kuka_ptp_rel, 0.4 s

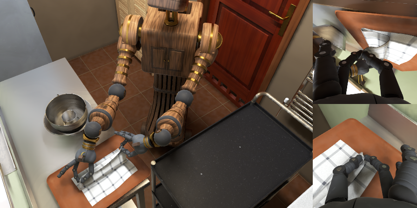R joints 54 1 58 -6 -61 83, 887 -277 62, 78 -11 -62, 2 -98 21, 0, tips 0 -14 146, 23 88 140, 0 4 148, -23 88 140. L joints 56 -17 54 42 -91 -121, 713 -119 85, 7 -81 -59, 80 39 -45, 0, tips 0 1 142, 23 -85 142, 0 -10 150, -23 -85 143. Torso joints 659. Camera 1288 154 1180, -62 -12 -77, -19 98 0

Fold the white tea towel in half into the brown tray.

R: PTP_REL {A1 0.15, A2 -0.04, A3 0.29, A4 -0.03, A5 -0.39, A6 -0.03}
R: GRIP(0.0)
L: PTP_REL {A1 0.16, A2 -0.01, A3 0.21, A4 0.02, A5 -0.21, A6 0.24}
SET_torso({t1 -11.3})
